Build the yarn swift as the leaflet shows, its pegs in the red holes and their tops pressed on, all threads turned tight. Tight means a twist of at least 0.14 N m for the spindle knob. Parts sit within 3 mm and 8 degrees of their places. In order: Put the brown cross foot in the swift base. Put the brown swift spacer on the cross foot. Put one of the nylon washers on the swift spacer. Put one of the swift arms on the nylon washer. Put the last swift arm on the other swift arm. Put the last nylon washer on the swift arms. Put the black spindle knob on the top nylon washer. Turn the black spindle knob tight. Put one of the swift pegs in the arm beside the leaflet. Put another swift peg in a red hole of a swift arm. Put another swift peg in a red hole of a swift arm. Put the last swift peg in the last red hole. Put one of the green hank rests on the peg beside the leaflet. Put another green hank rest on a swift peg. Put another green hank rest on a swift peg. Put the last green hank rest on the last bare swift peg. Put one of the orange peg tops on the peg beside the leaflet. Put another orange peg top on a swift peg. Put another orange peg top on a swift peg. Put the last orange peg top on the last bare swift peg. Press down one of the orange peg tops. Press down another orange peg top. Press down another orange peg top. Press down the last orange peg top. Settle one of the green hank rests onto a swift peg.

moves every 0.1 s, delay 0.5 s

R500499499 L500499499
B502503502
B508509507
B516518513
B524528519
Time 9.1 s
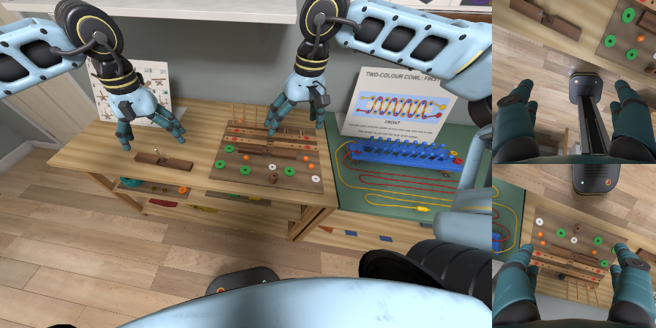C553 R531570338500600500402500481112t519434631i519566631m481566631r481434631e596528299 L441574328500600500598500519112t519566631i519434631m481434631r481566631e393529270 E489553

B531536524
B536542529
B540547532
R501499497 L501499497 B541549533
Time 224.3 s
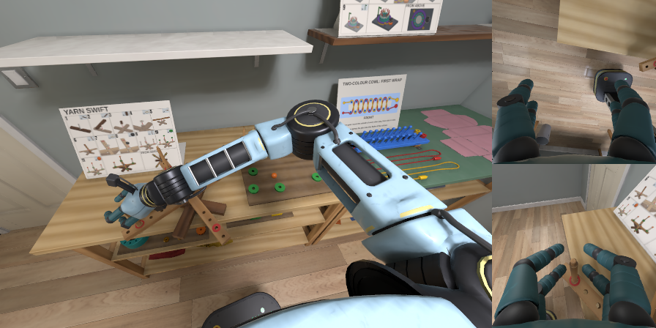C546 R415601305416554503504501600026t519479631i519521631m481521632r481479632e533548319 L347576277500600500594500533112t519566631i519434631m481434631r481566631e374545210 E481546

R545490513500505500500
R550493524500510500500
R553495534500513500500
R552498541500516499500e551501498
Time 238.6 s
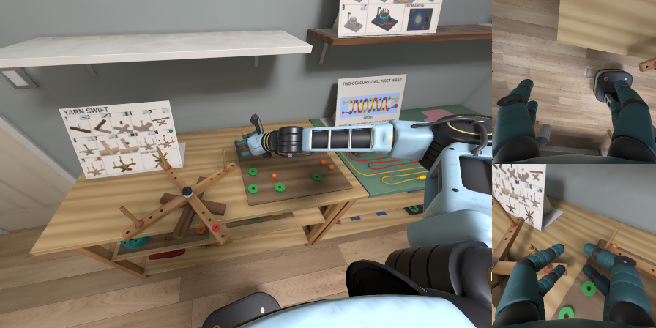C546 R498598375443554562574501567026t519479631i519521631m481522631r481479631e595548308 L346576277500600500594500533112t519566631i519434631m481434631r481566631e374545210 E481546

R496528540501507500500
R493524527
R493516518
R495509511
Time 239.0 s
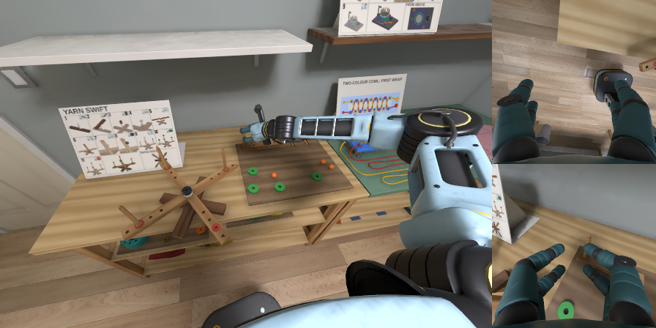C546 R502602398452554569583500556026t519479631i519521631m481522631r481479631e586548314 L346576277500600500594500533112t519566631i519434631m481434631r481566631e374545210 E481546

R497504505501501500500
hold
hold
R501499499
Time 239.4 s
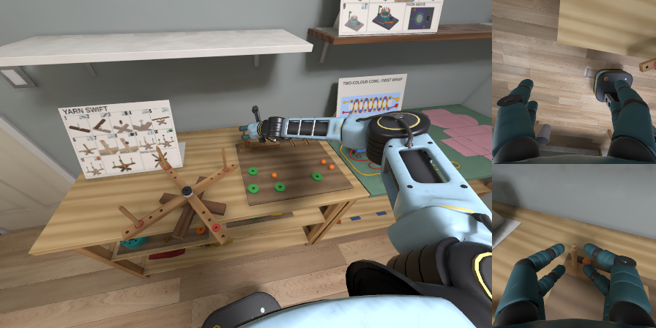C546 R501611409457554572586500552026t519479631i519521631m481522631r481479631e575553318 L346576277500600500594500533112t519566631i519434631m481434631r481566631e374545209 E481546

hold
hold
hold
hold
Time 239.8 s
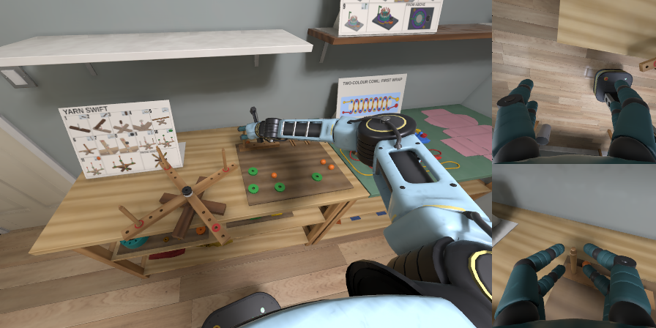C546 R500612411457553573586500551026t519479631i519521631m481522631r481479631e573555319 L346576277500600500594500533112t519566631i519434631m481434631r481566631e374545209 E481546

hold
hold
hold
hold
R501500498
hold
hold
R501500499
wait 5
R497502505499500500500e486495504
R493505511
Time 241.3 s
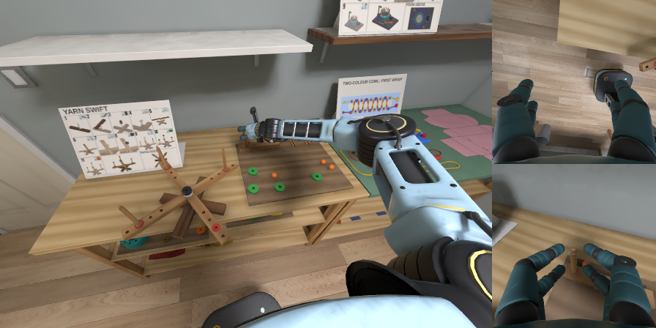C546 R500612411457553573586500551026t519479631i519521631m481522631r481479631e573555319 L346576277500600500594500533112t519566631i519434631m481434631r481566631e374545209 E481546

R492507514
R492506513
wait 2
R500499500
hold
R501500499
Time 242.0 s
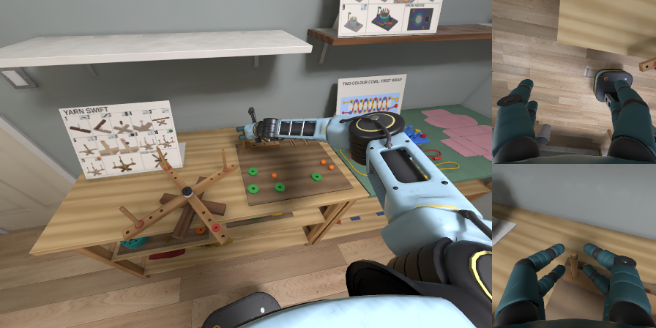C546 R497615414457554572586500551026t519479631i519521631m481522631r481479631e566555321 L346576277500600500594500533112t519566631i519434631m481434631r481566631e374545209 E481546

hold
Rm500492500r500508500
hold
Rm500491500r500508500
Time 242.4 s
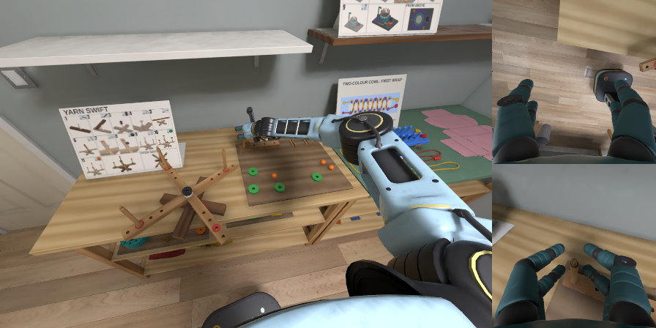C546 R496615416457554572586500551026t519479631i519521631m481522631r481479631e564555321 L346576277500600500594500533112t519566631i519434631m481434631r481566631e374545209 E481546

Rm500493500r500507500
hold
Rm500495499r500506499
Rm500492498r500508498
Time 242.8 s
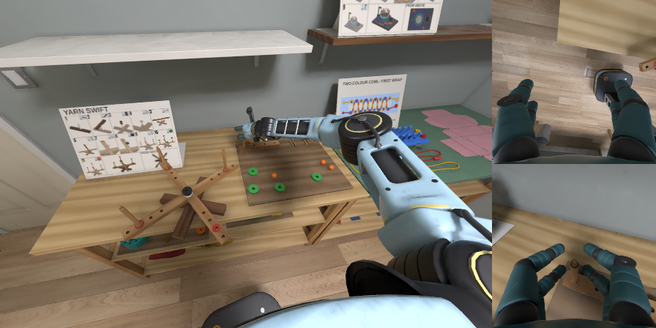C546 R496615416457554572586500551026t519479631i519521631m481517631r481483631e565555321 L346576277500600500594500533112t519566631i519434631m481434631r481566631e374545209 E481546

Rm500490497r500510497
Rm500487495r500512496
Rm500486494r500513495
Rm500485494r500514494
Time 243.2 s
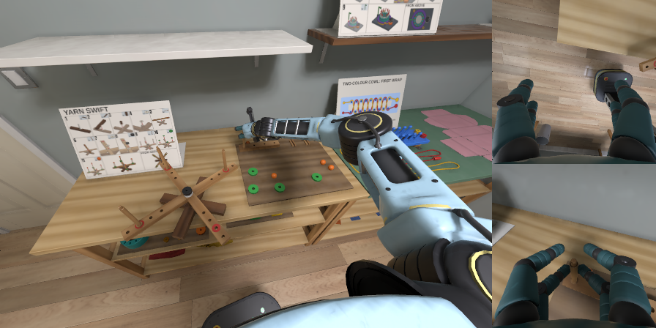C546 R496615416457554572586500551026t519479631i519521631m481512632r481488632e565555321 L346576277500600500594500533112t519566631i519434631m481434631r481566631e374545209 E481546

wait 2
R501493499
R501486499
R502479499
R501475498
R499468494500497500500
R495461489500493500500e509476497
R488458477500488500500e516478495
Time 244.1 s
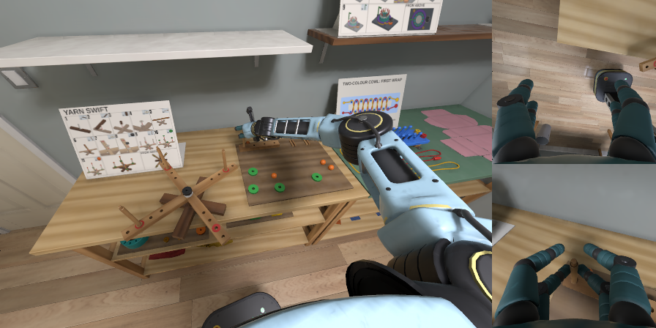C546 R496613416457554572586500551026t519479631i519521631m481511632r481489632e565554321 L346576277500600500594500533112t519566631i519434631m481434631r481566631e374545209 E481546

R481460466500483501500e521483493
R474466455500479501500e521488493
R469474447500477501500e517490494
R465482442499477500500e513495495
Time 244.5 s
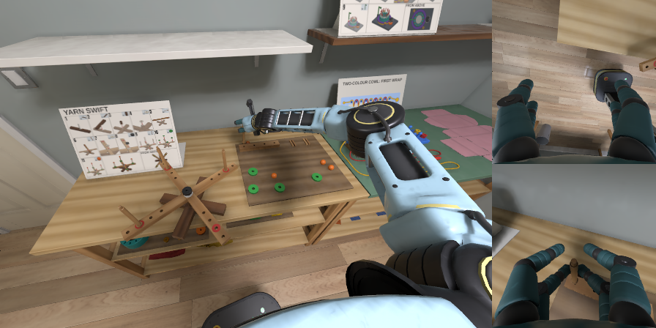C546 R496604415455554571585500553026t519479631i519521631m481511632r481489632e567547321 L346576277500600500594500533112t519566631i519434631m481434631r481566631e374545209 E481546

R464488440499477500500e509499497
R465492439500476500500e508504498
R467494437500476501500
R472495435500476501500
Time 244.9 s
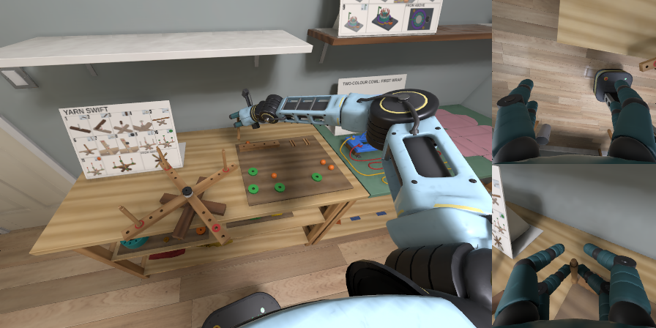C546 R488592402441554561572500570026t519479631i519521631m481511632r481489632e574542318 L346576277500600500594500533112t519566631i519434631m481434631r481566631e374545209 E481546

R476496433500477501500
R481496432500477500500
R486495431499476500500
R491495430499476500500
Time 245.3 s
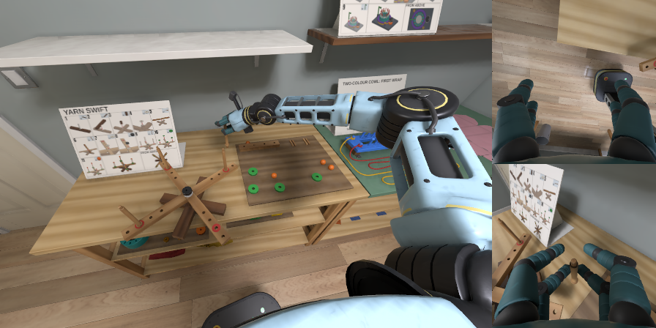C546 R475588383428554543551500586026t519479631i519521631m481511632r481489632e578541317 L346576277500600500594500533112t519566631i519434631m481434631r481566631e374545209 E481546

R496495429499476501500
R502496429500476501500e516510493
R506496429500476501500
R509497430500477500500
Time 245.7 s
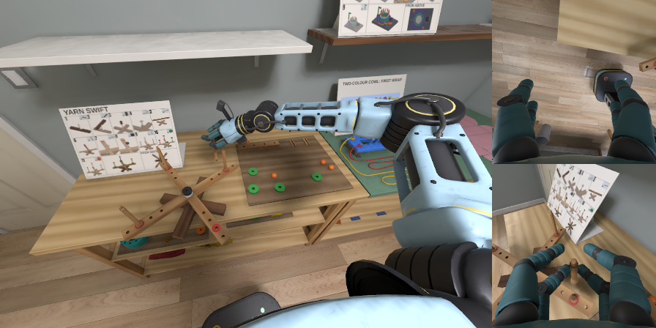C546 R468587360419554523528500596026t519479631i519521631m481511632r481489632e581544316 L346576277500600500594500533112t519566631i519434631m481434631r481566631e374545209 E481546

R510499430499477500500
R511502431499477500500
R511507433499478500500e508511496
R510513443499482500500e506507497
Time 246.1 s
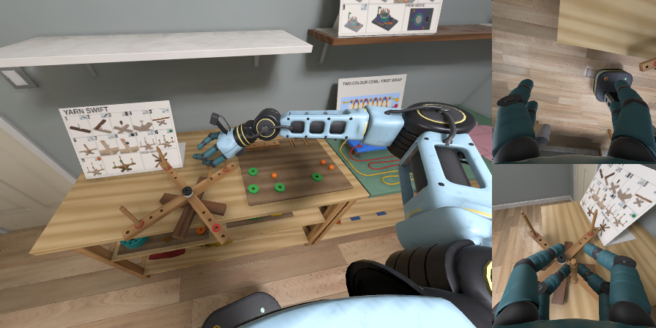C546 R468585334416554499498499600026t519479631i519521631m481511632r481489632e587546314 L346576277500600500594500533112t519566631i519434631m481434631r481566631e374545210 E481546

R508518455499487500500e503507499
R505521471
R503520485500496500500
R502513494
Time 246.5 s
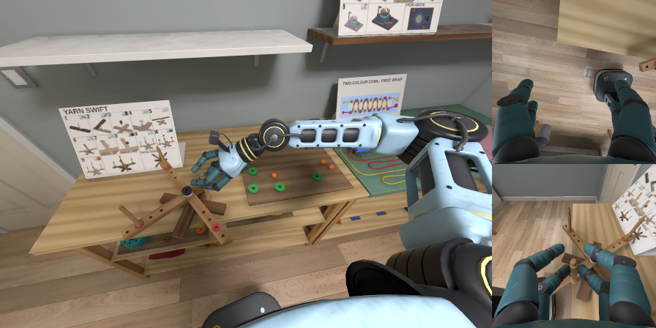C546 R470586313418554480477500597026t519479631i519521631m481511632r481489632e591549311 L346576277500600500594500533112t519566631i519434631m481434631r481566631e374545210 E481546

hold
hold
hold
hold
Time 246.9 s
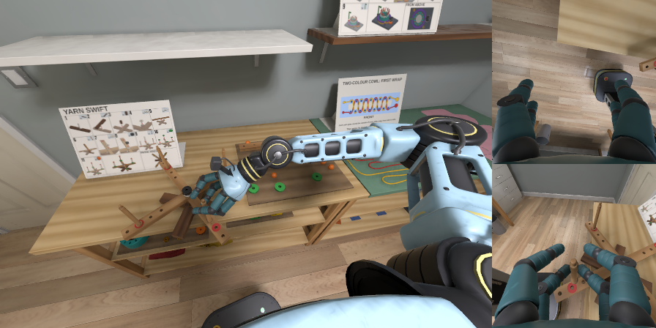C546 R472593302421554471466500594026t519479631i519521631m481511632r481489632e591551311 L346576277500600500594500533112t519566631i519434631m481434631r481566631e374545210 E481546

hold
hold
hold
R507500500
R512501501
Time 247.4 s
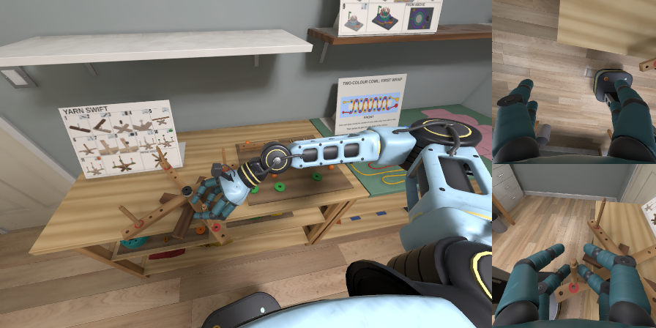C546 R472594301421554471465500594026t519479631i519521631m481511632r481489632e591552311 L346576277500600500594500533112t519566631i519434631m481434631r481566631e374545210 E481546

R512504501
R507507500
R503510500
R501512500
R501513499
R501514499
R502510499
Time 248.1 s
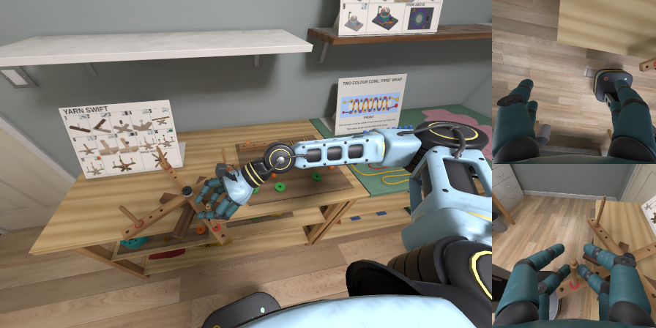C546 R475594302421554471465500594026t519479631i519521631m481511632r481489632e594553309 L346576277500600500594500533112t519566631i519434631m481434631r481566631e374545210 E481546

hold
hold
R501500499
hold
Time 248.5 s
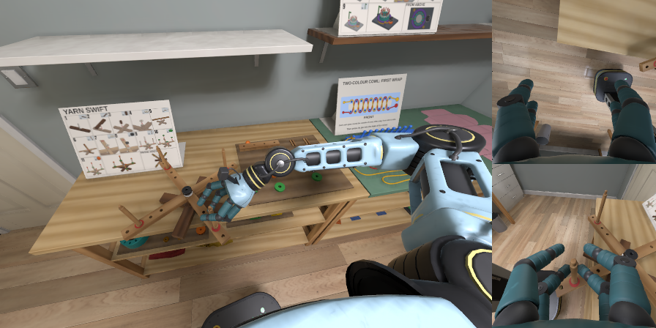C546 R475599302421554471465500594026t519479631i519521631m481511632r481489632e594555310 L346576277500600500594500533112t519566631i519434631m481434631r481566631e374545210 E481546

hold
Rm500499499r500501499
Rm500501500r500499500
Rt500498500i500502500m500502500r500498500
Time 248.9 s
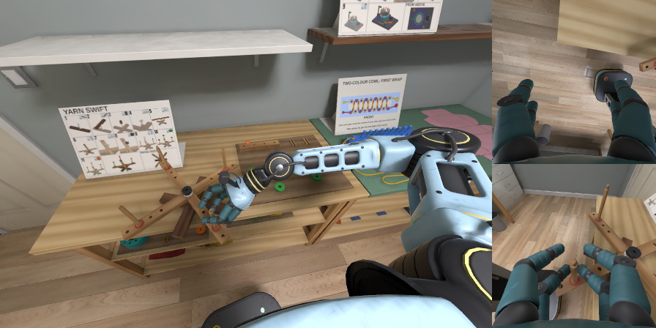C546 R475601302421554471465500594026t519479631i519521631m481512632r481488632e594556310 L346576277500600500594500533112t519566631i519434631m481434631r481566631e374545210 E481546

Rt500497500i500503500m500503500r500497500
Rt500500499i500501500
Rt500501500i500498500m500504500r500496500
Ri500498500m500508499r500493499
Rm500506499
R505498501t500490500i500510500m500514499r500486499
R512496504t500487500i500513500m500514499r500486499
R521493507i500511500
